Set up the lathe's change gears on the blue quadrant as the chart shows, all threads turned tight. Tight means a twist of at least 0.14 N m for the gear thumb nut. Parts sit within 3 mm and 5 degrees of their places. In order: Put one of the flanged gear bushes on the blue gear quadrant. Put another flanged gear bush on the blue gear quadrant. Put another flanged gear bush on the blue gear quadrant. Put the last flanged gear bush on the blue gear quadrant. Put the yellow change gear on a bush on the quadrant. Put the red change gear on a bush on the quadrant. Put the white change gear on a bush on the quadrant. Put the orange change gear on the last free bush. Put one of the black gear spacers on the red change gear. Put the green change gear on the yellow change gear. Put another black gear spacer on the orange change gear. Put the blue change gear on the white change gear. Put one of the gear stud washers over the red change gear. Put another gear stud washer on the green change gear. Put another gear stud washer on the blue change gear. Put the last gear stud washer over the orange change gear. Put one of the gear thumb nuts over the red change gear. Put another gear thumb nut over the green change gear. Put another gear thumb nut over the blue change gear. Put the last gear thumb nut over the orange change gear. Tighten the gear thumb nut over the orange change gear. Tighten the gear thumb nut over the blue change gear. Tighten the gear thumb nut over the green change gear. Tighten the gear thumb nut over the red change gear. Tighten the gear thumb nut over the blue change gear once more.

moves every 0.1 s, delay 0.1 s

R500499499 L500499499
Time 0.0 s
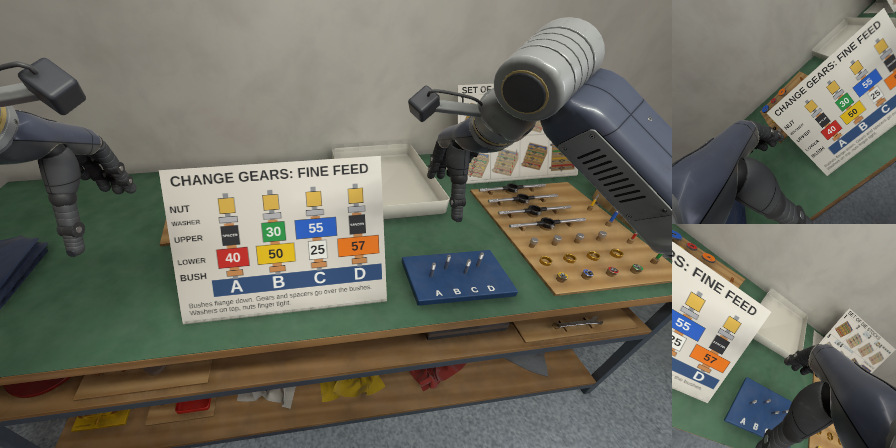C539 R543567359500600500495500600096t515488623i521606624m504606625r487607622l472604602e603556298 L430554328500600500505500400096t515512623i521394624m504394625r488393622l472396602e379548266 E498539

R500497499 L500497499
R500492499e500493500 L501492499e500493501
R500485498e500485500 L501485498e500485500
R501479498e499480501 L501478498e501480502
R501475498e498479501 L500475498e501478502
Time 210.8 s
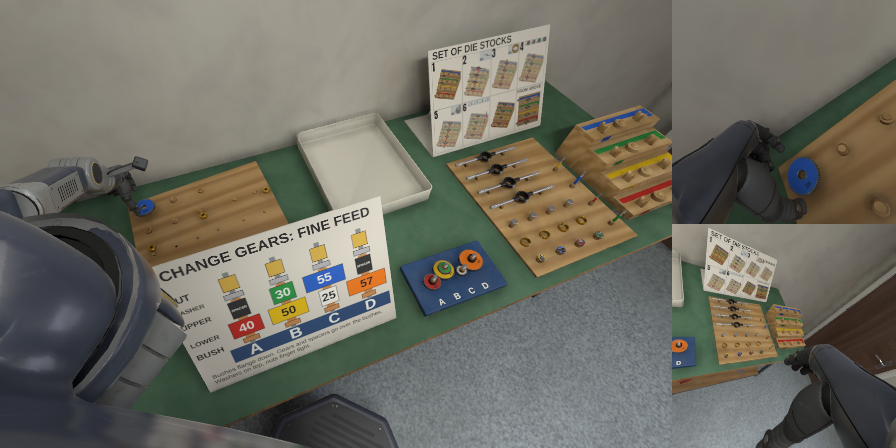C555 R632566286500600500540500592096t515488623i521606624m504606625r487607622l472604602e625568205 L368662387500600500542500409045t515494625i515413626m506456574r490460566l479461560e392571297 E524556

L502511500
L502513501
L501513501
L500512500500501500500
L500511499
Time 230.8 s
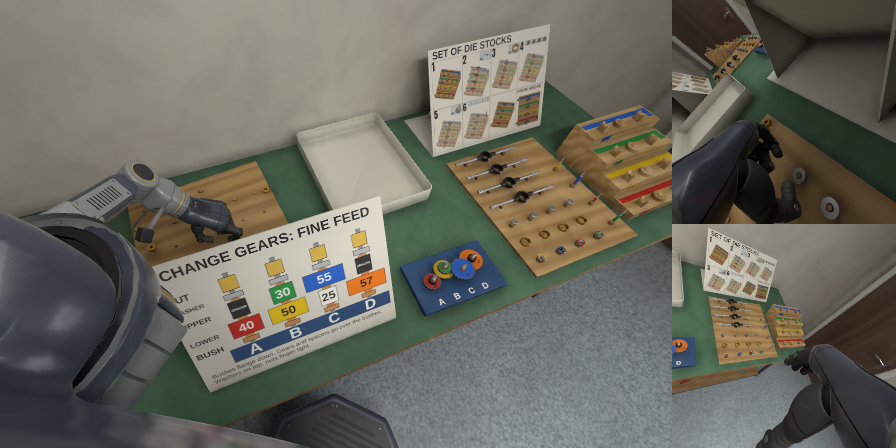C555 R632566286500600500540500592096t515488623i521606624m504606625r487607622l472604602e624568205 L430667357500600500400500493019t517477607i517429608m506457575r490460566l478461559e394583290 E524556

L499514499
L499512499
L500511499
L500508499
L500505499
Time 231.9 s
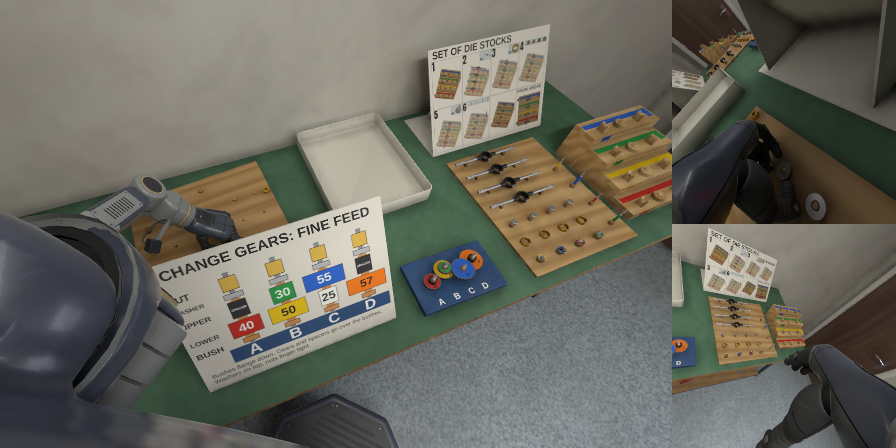C555 R632566286500600500540500592096t515488623i521606624m504606625r487607622l472604602e624568205 L430676356500600500400500493017t517476607i517431608m506457575r490460566l478461559e397589292 E524556

Lt501498500i501505500
Li501505500
Lt500498500i500505500
Lt500497500i499500500
Lt500499499i500501499m500500499r500500499
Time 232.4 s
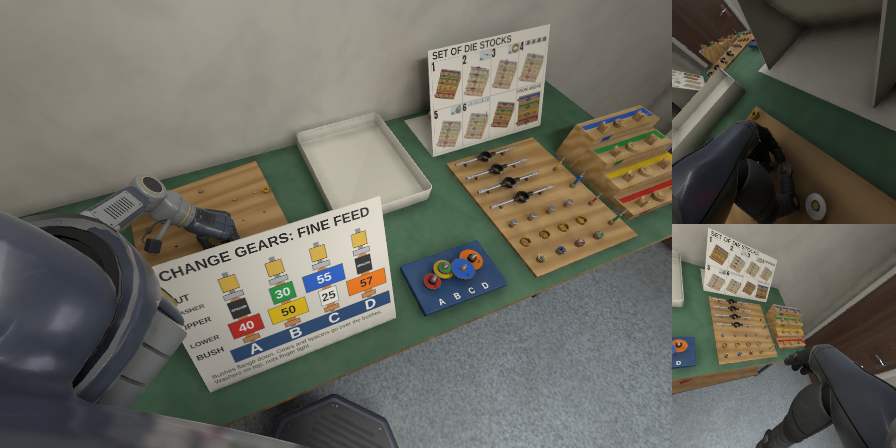C555 R632566286500600500540500592096t515488623i521606624m504606625r487607622l472604602e624568205 L430676356500600500400500493009t518471607i518438608m506457575r490460566l478461559e397589292 E524556

Lt500498498i501504498m500500497r500500497l501499498
hold
L500496500t500497499i501505499m500500497r500500497l501499497e498495503
L500490499t500497499i501505498m500500497r500500497
L500481500m500500497r500500497l500500498
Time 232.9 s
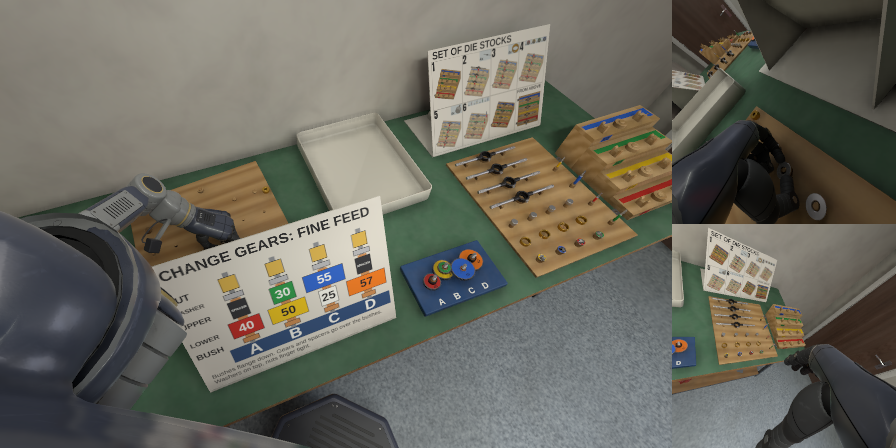C555 R632566286500600500540500592096t515488623i521606624m504606625r487607622l472604602e624568205 L430675356500600500400500493008t518470606i518438608m507456571r490460563l479460557e397588292 E524556

L501472501t500497498m500500497r500500497l500500498
L511467505500497499500
L525468512500493499500m500500497r500499497l500499498e495484506
L535471518500491500500
L540474520500490500500
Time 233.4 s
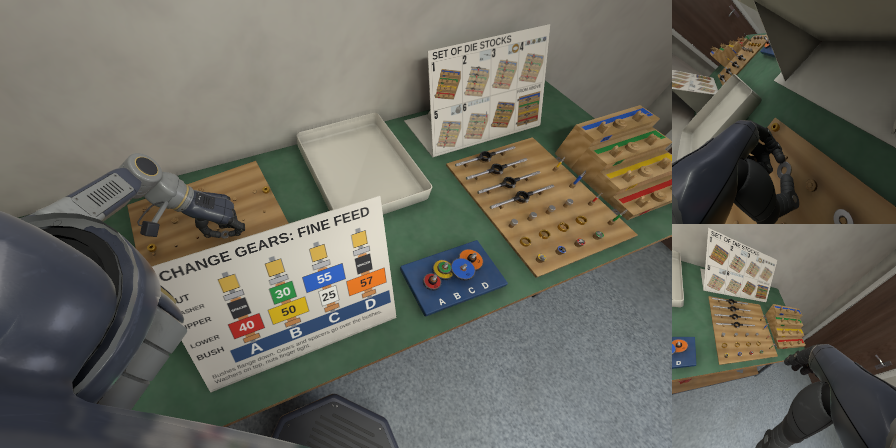C555 R632566286500600500540500592096t515488623i521606624m504606625r487607622l472604602e625568206 L435661360501600500401501488008t518470607i518438608m507456567r490460559l479460554e393581292 E524556

L542477520500490500500m500499498r500499499l500499499
L542478519500490500500e506486523
L542479517500489500500e507484524
L543480516501489499500r499499499e509484524
L545481515501489499500l500500499
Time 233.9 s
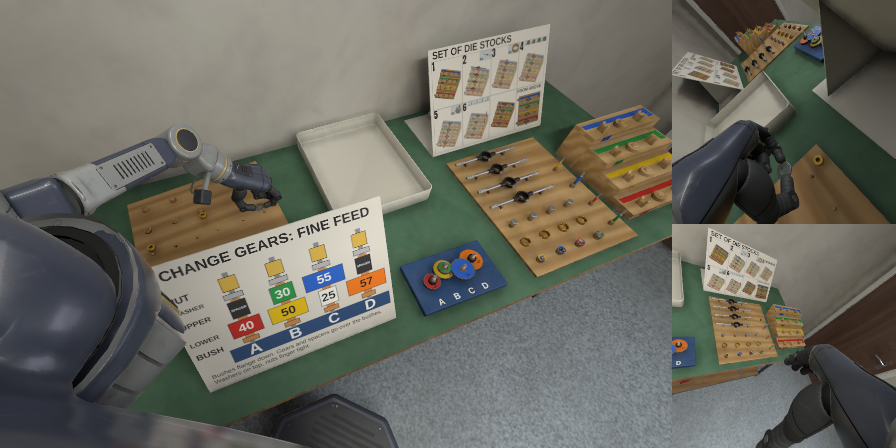C555 R632566286500600500540500592096t515488623i521606624m504606625r487607622l472604602e624568205 L457649370500600499405499470008t518470607i518438608m507455564r490458557l478458552e395573302 E524556

L545482514500489500500m500500499
L546482513500489500500t500497498i501506497
L546483513500489500500e524476532
L547484511501489500500e529472533
L548485509501489500500e533472531
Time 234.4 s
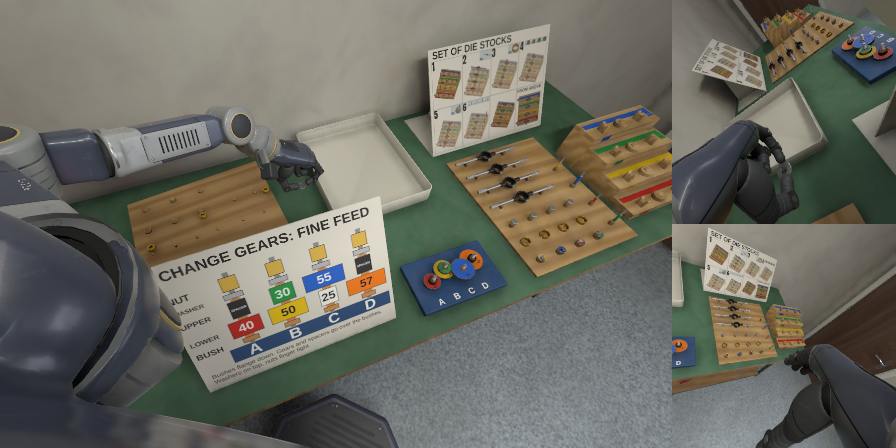C555 R632566286500600500540500592096t515488623i521606624m504606625r487607622l472604602e624568205 L483639379500600499413500451008t518470607i518438608m507455563r490458557l478458551e405562319 E524556

L549486507500488499500e539474530
L549488505500488499500e541475526
L549489502500488500500
L549491499500487500500t499498498m500500501r500500501l501501501
L549493495501487499500
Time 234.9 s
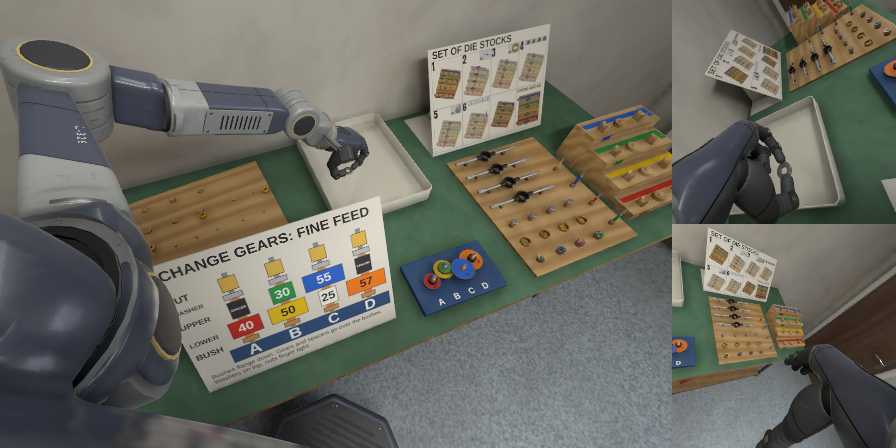C555 R632566285500600500540500592096t515488623i521606624m504606625r487607622l472604602e624568205 L510632383500600499425499434008t518470607i518438608m507455563r490458557l478458551e426548334 E524556

L549496492501487499500e547498513
L548499487500487500500e547502510
L546503481500486500500t500497498e548506507
L542507475500486500500e546511504
L537511470500487500500m500500499r500499499l500499499e544514501
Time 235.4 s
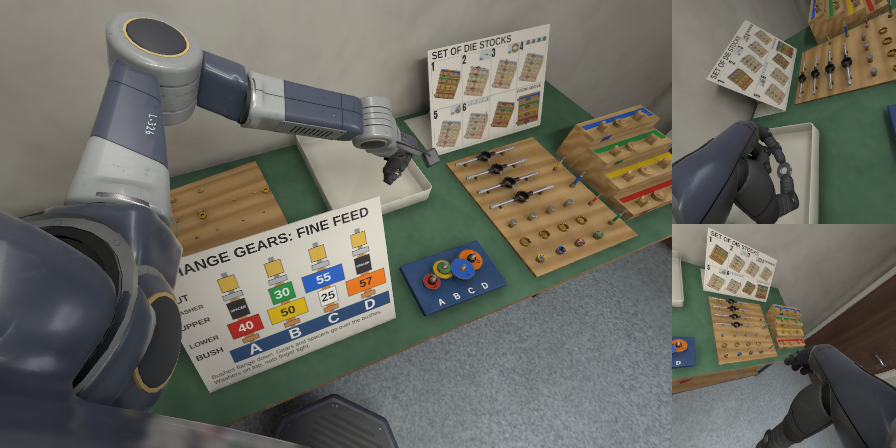C555 R632566285500600500540500592096t515488623i521606624m504606625r487607622l472604602e624568205 L536631377500600500443500418008t518470607i518438608m507455564r490458558l478459552e451547340 E524556

Re501500502 L531515465500487499500e541514498
Re501500503 L525519461501487499500e539516496
L519521459501487500500e537518493
L513523457500487500500e532518492
L508525456500488500500e531521490
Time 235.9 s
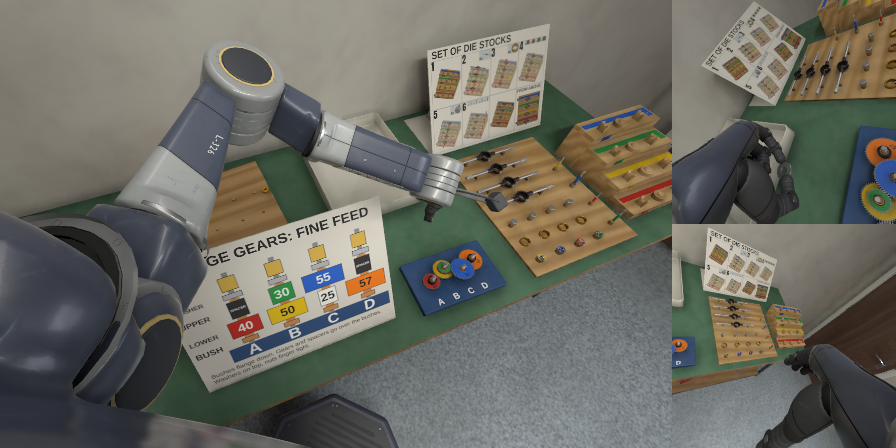C555 R632567285500600500540500592096t515488623i521606624m504606625r487607622l472604602e624569205 L553641358500600500465500406008t518470607i518438608m507455563r490457557l478458551e472556339 E524556

L503527456500489500500e527523489
L500524460500490500500e524521488
L498522466500492500500e519519489
L497517474500494500500e514514491
L497512482499495500500
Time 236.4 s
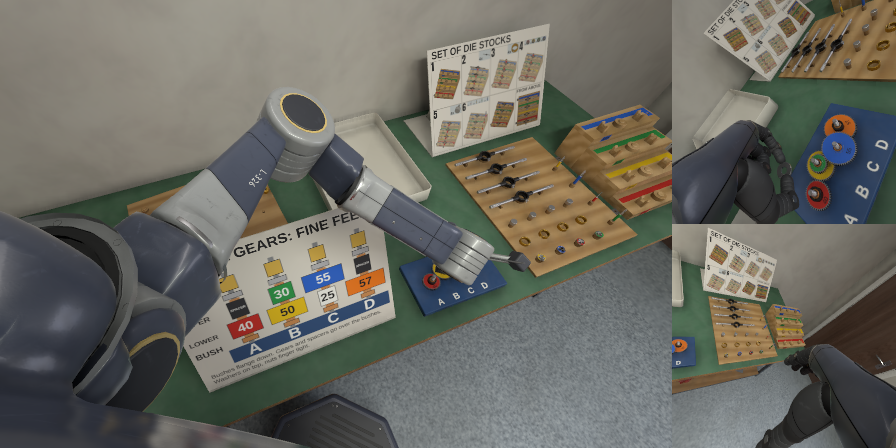C555 R632566286500600500540500592096t515488623i521606624m504606625r487607622l472604602e624568205 L556654337500600500484500401008t518470607i518438608m507455563r490457557l478458551e485566333 E524556

L497506490
L498502495500499500500
hold
hold
hold
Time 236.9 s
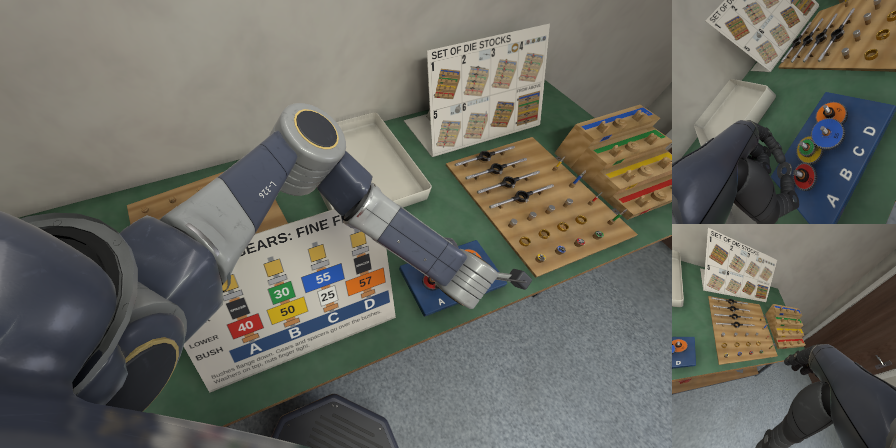C555 R632566286500600500540500592096t515488623i521606624m504606625r487607622l472604602e624568206 L555657332500600500489500401008t518470607i518438608m507455563r490457557l478458551e488569331 E524556

hold
hold
L498499500
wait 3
L499507500
L500514501
L500515501
L499511500
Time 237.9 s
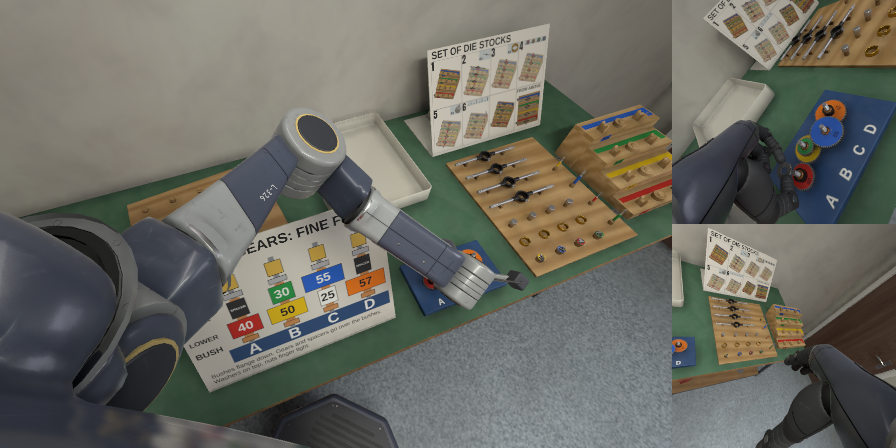C555 R632566286500600500540500592096t515488623i521606624m504606625r487607622l472604602e624568206 L555661332500600500489500401008t518470607i518438608m507455563r490457557l478458551e488571331 E524556

L499509499
L499508499
L499509499e504503497
L499510499
L499508500
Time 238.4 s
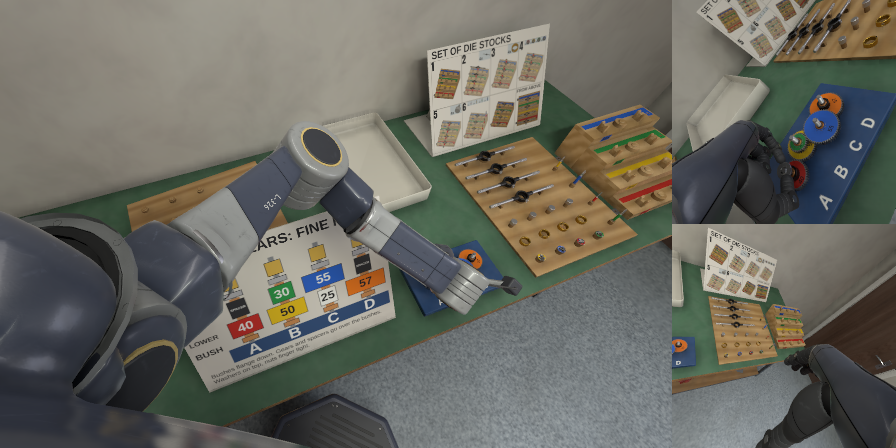C555 R632566286500600500540500592096t515488623i521606624m504606625r487607622l472604602e624568205 L555666332500600500489500401008t518470607i518438608m507455563r490457557l478458551e489574329 E524556

L498504500
hold
hold
hold
Lt500498499i500503499
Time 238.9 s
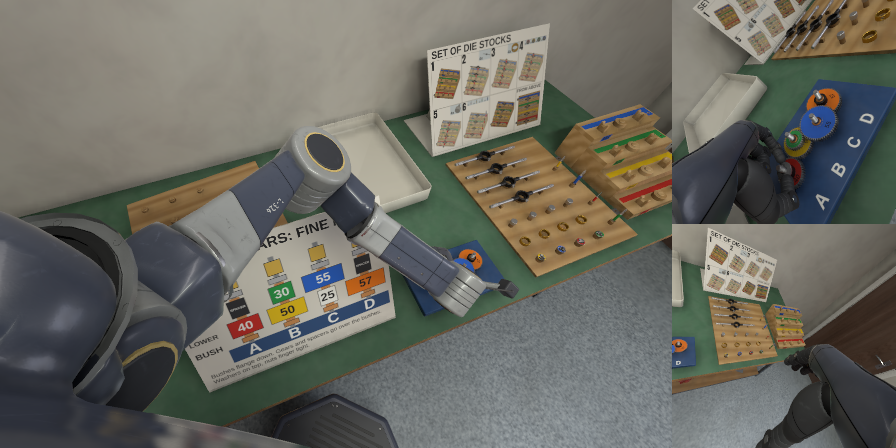C555 R632566286500600500540500592096t515488623i521606624m504606625r487607622l472604602e624568206 L555669332500600500489500401008t518470607i518438608m507455563r490457557l478458551e490576329 E524556

L499500499t499500500i500501500
Lt500502500i500498500
Lt500503501i500497500
Lt500504500i500496500
Li499495499m500501505r500502503l500500502
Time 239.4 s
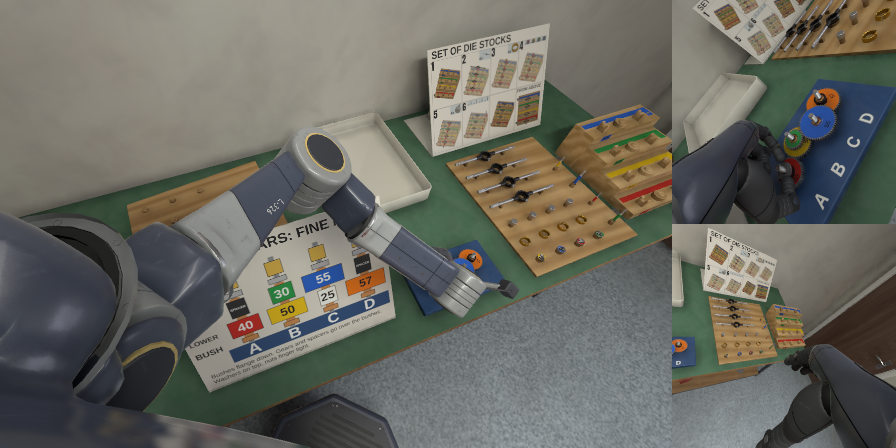C555 R632566286500600500540500592096t515488623i521606624m504606625r487607622l472604602e624568206 L555669332500600500489500401012t518472608i518436608m507455563r490457557l478458551e490576328 E524556

L499499500m500502507r500501503l501502505
Lt499501499m500501507r500502506l500501503
L499495500m500500506r500501505l501502505
L498489500r500501505
L499480502r500500502
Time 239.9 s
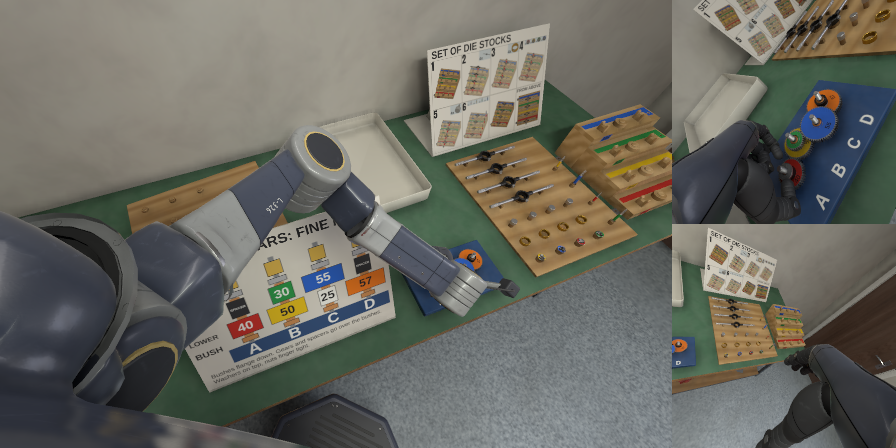C555 R632566286500600500540500592096t515488623i521606624m504606625r487607622l472604602e624568206 L555667332500600500489500401016t517475606i517432607m507457572r490460563l479461557e490575329 E524556

L501472508500502500500r500500502l500500502e495482508
L503467519500504500500m500500501e491476511
L503465531500507500500e485474513
L501466539500509500500e481474513
L497468544500511500500
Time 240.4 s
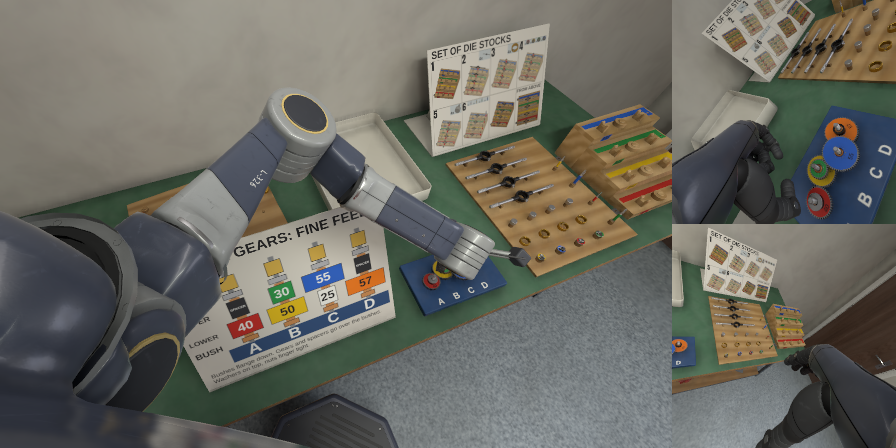C555 R632566286500600500540500592096t515488623i521606624m504606625r487607622l472604602e624568206 L557651343500600500481500402016t517475606i517432607m507457574r490460566l478461560e485566334 E524556

L491471545500512500500
L485472544500513500500
L478475541500513500500e464479509
L470478538500514499500e459481507
Re500499502 L463481533500515499500e454484504
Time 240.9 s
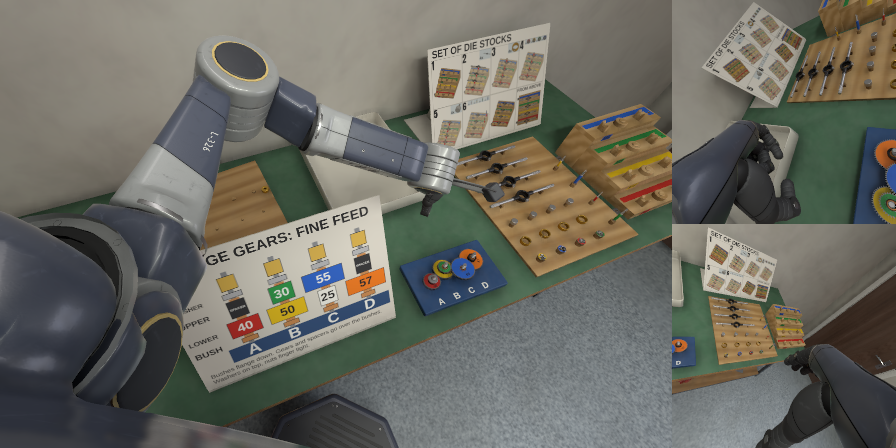C555 R632566285500600500540500592096t515488623i521606624m504606625r487607622l472604602e624568205 L550636366500600500459500409016t517475606i517432607m507457574r490460566l478461560e469553340 E524556

L457484528500515500500e451486500
L451490522500515500500e452489497
L449493516500514500500e451489493
L447496510500513500500e453491490
L445501505500513500500e454496487
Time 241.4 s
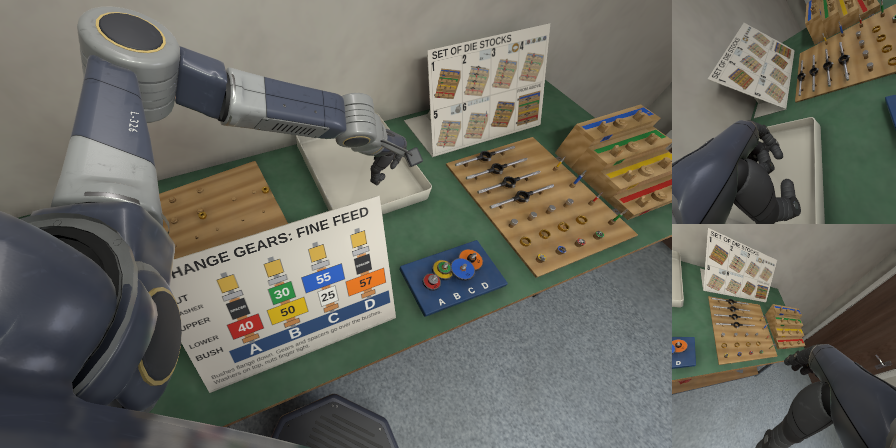C555 R632566285500600500540500592096t515488623i521606624m504606625r487607622l472604602e624568205 L525630379500600500435500424016t517475606i517432607m507457574r490460566l478461560e442545339 E524556

L445503501500513500500
L445505497499513500500
L446507495499512500500
L446509493500512500500
L447511490500512500500e460528469
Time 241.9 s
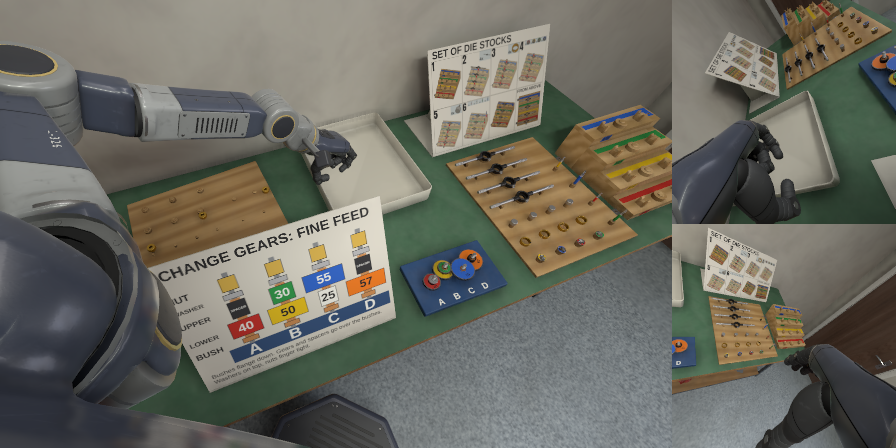C555 R632566285500600500540500592096t515488623i521606624m504606625r487607622l472604602e624569205 L496633379500600500420500440016t517475606i517432607m507457574r490460566l478461560e416548329 E524556

L448512488500511500500e465527467
L449513487500511500500e470527466
L449515485500512501500e475526466
L450515484500512501500e480523467
L451517483500511500500e485523469
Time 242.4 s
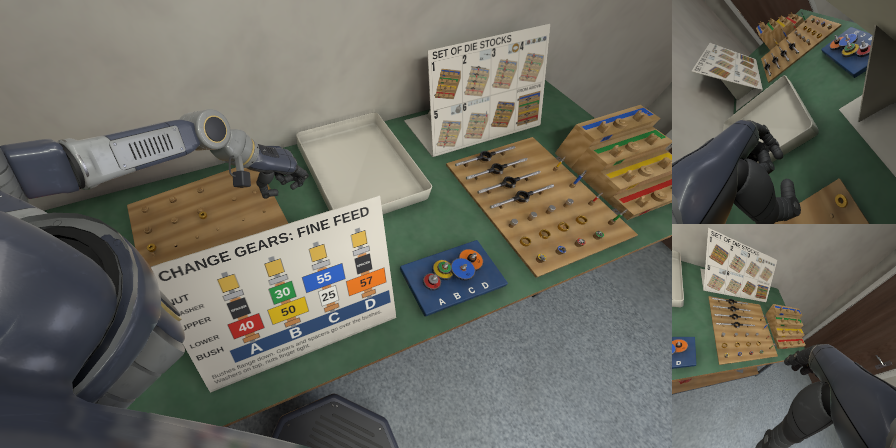C555 R632566286500600500540500592096t515488623i521606624m504606625r487607622l472604602e624569206 L468641372500600500409500458016t517475606i517432607m507457574r490460566l478461560e397563310 E524556

L451519482500511500500e488519471
L452520481500511500500e491516474
L453520480500511501500e494515478
L454521479500510501500e496514480
L455522479500510500500e497510483
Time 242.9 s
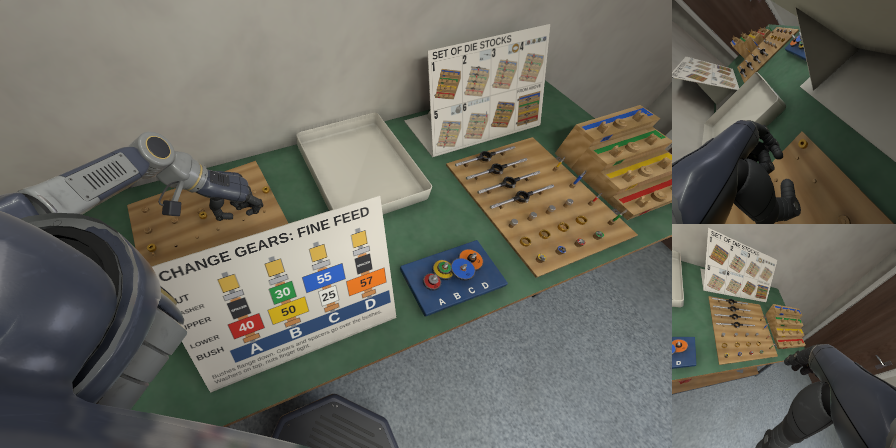C555 R632566286500600500540500592096t515488623i521606624m504606625r487607622l472604602e624569206 L442651362500600500403500477016t517475606i517432607m507457574r490460566l478461560e391573293 E524556

L456524478500511500500
L460523479500510501500
L467519482500508501500
L475515486499507500500
L483511490499505500500
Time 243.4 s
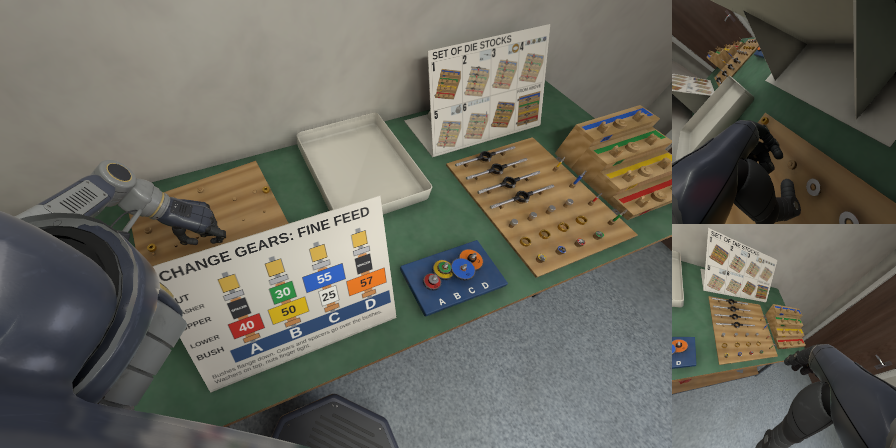C555 R632566286500600500540500592096t515488623i521606624m504606625r487607622l472604602e625569206 L421663352501600500400501494016t517475606i517432607m507457574r490460566l478461560e390580285 E524556

L490506494500503501500
hold
hold
L500499499
hold
hold
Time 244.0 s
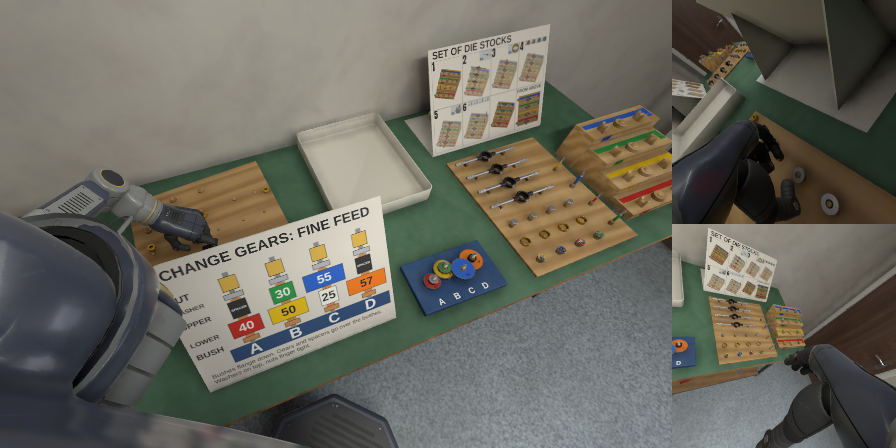C555 R632566286500600500540500592096t515488623i521606624m504606625r487607622l472604602e625569206 L417666350500600500400500498016t517475606i517432607m507457574r490460566l478461560e391581285 E524556

hold
L500500499
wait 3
L500506499t500502500i499498500
L500513499e504505506
L500516499e505506507
L500515499500501500500
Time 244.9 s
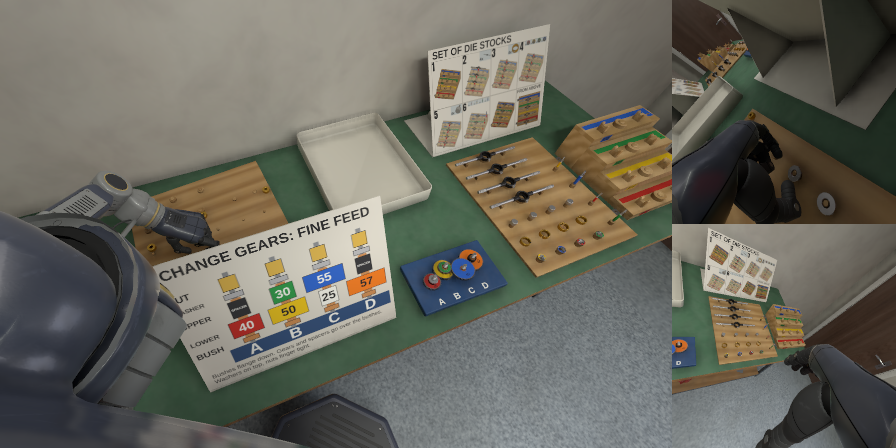C555 R632566286500600500540500592096t515488623i521606624m504606625r487607622l472604602e625569206 L417670350500600500400500498018t517477606i517430608m507457574r490460566l478461560e392582286 E524556

L500514499
L500511499
L501508499
L500505499
hold
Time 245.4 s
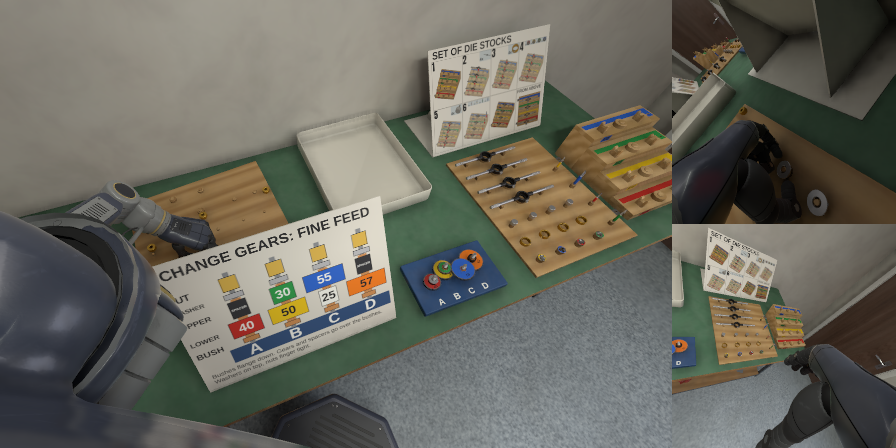C555 R632566286500600500540500592096t515488623i521606624m504606625r487607622l472604602e624569206 L417676350500600500400500499019t517477606i517430608m507457574r490460566l478461560e394586288 E524556

hold
hold
L500499500
L500499501
hold
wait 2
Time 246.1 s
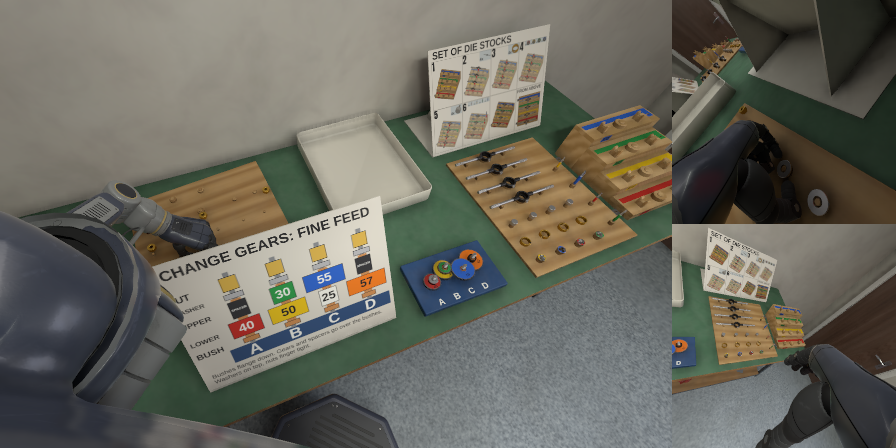C555 R632566286500600500540500592096t515488623i521606624m504606625r487607622l472604602e624569206 L417676350500600500400500499019t517477606i517430608m507457574r490460566l478461560e395586289 E524556

Lt501495500i501505500
hold
Lt500496500i500505500
Lt500498500i500505500
Li501505500
Lt500498500i501505500
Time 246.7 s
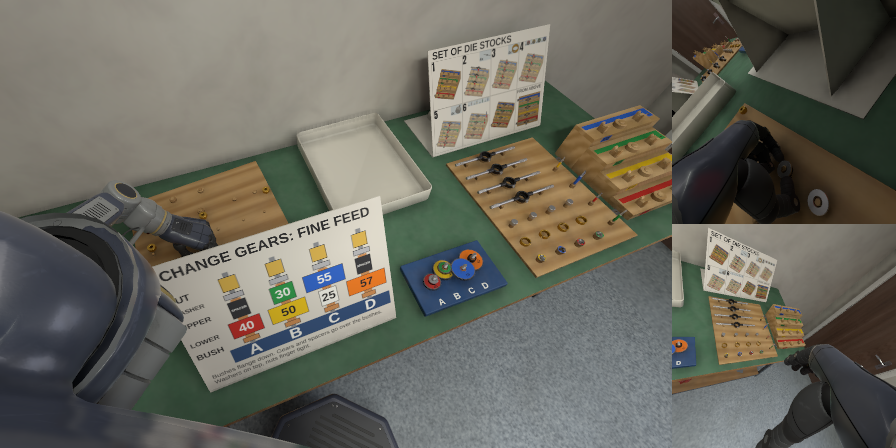C555 R632566286500600500540500592096t515488623i521606624m504606625r487607622l472604602e624569206 L417676350500600500400500499010t517472606i518437608m507457574r490460566l478461560e395586289 E524556

Lt500497500i500499500
Lt500499499i500501499
Lt500497498i500504498m500500497r500500497l500500498
Li501506498l501500497
L500497499m500500497r500500497
L500491499m500500497r500500497l501499497
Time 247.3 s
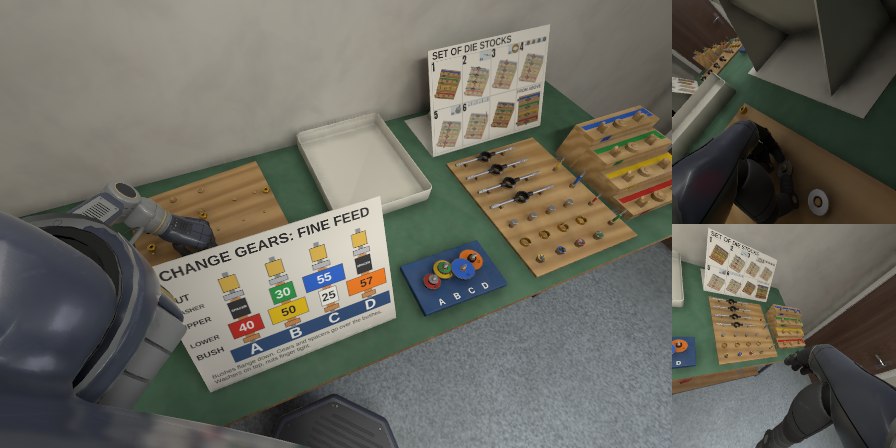C555 R632566286500600500540500592096t515488623i521606624m504606625r487607622l472604602e624569206 L417676350500600500400500499007t517470606i518438608m507457572r490460564l479461557e395586289 E524556

L501481500t500497499m500500497r500500497
L503470501500499500500m500500497r500500497l500500498e490484495
L512466505500498500500m500500497r500500497l500500498e490481498
L527469512500496500500e494484504
L539473518500494499500t500497498i501505498m500500497r500499497l500499498e499488510
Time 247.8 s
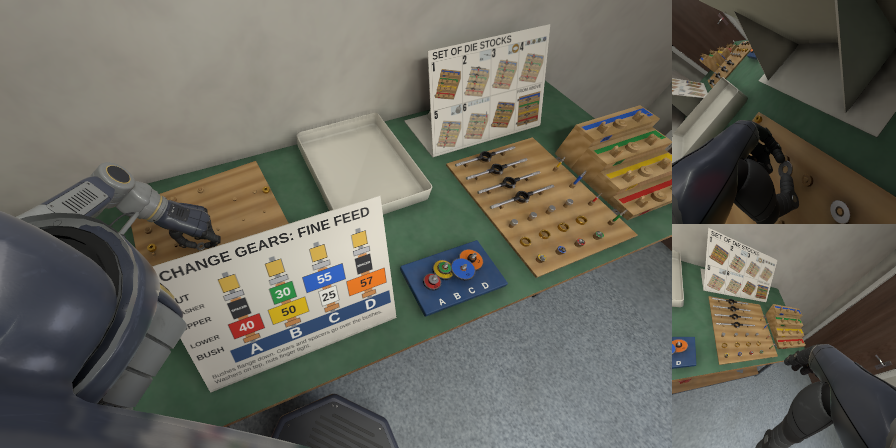C555 R632566286500600500540500592096t515488623i521606624m504606625r487607622l472604602e625569206 L421663352500600500400500497007t518470607i518438608m507457567r490460559l479460554e391580287 E524556

L543476520500493499500e501489513
L545478519500492500500
L545479518500492500500m500499498r500499499l500499499
L545480517501492499500
L545481517501492500500e508489523
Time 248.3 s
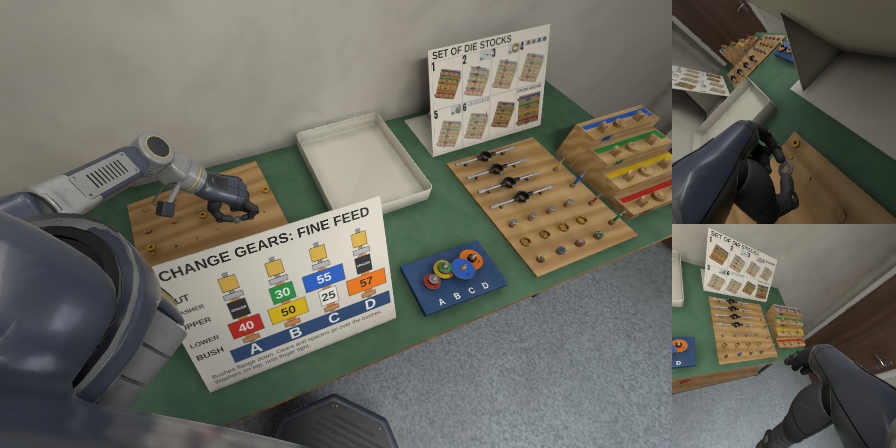C555 R632566286500600500540500592096t515488623i521606624m504606625r487607622l472604602e624569206 L445651363500600499401500483007t518469607i518438608m507456563r490458557l478459552e391574294 E524556

L547481516500492500500m500499500r499499499e510485527
L547482515500492500500e513485529
L548484514501491499500e515486528
L548484513501491499500e518485529
L548484511500491500500e522483531
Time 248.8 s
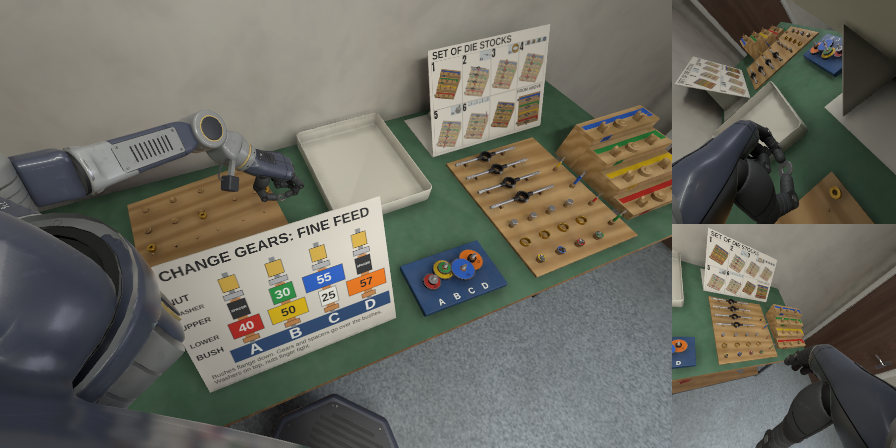C555 R632566286500600500540500592096t515488623i521606624m504606625r487607622l472604602e624569205 L471642372500600500405500468008t518469607i518438608m507455563r489458556l478458551e397567309 E524556

L549485510500491500500e526480532
L549486509501490500500e530476532
L550486508501490500500e533475530
L551487505500490499500e538475529
L551489503500489499500e545471527
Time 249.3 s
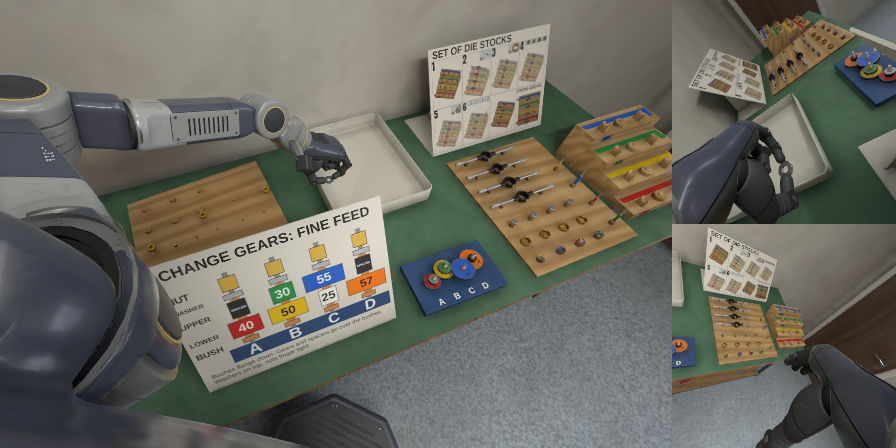C555 R632566286500600500540500592096t515488623i521606624m504606625r487607622l472604602e624568205 L499633378500600500412500452008t518469607i518438608m507455563r489458556l478458551e412555326 E524556

L551491501500488500500e550472524
L551493498500487500500
L551495495501487499500
L551498491501487499500
L549502486500487500500e549500508
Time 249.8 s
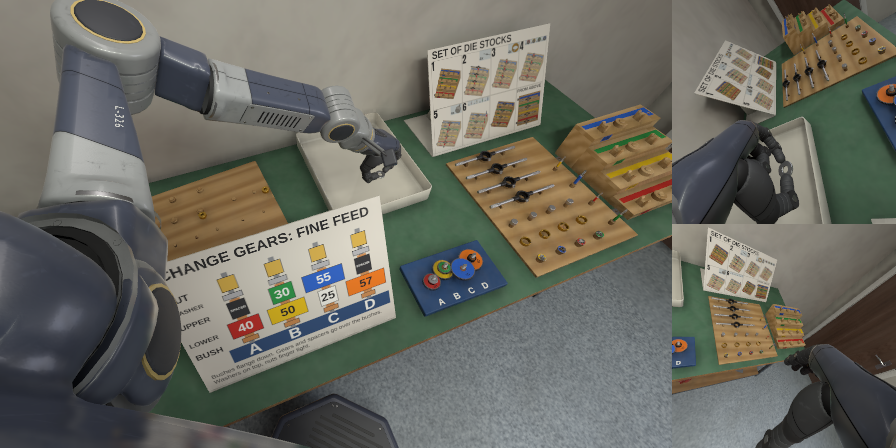C555 R632566285500600500540500592096t515488623i521606624m504606625r487607622l472604602e624569205 L527630377500600500425500434008t518469607i518438608m507455563r489458556l478458551e438542338 E524556

L546507481500486500500e549505505
L543512476500485500500e546512502
L538516472500485499500e547517499
L533520468501485499500e545520496
L527524465501486500500
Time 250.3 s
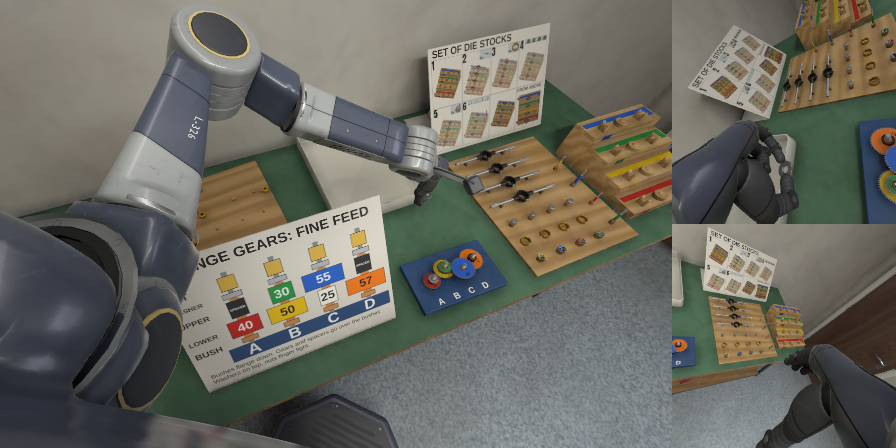C555 R632565285500600500540500592096t515488623i521606624m504606625r487607622l472604602e624568205 L551636365500600499445500417008t518469607i518438608m507455563r489458556l478458551e464545340 E524556

L522527463500487500500
L517531462500487500500
L512530464500489500500e534525486
L508526469500491499500e526520487
L504521477500493499500e519516489
